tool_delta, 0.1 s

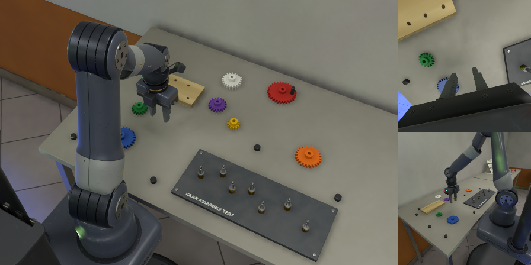R -115 1081 929, 1 100 0, 85 -1 -53, 38. Base. Camera 1177, 0 78 62, 100 0 0

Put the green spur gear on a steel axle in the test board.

R519449509501500497500 B500500500
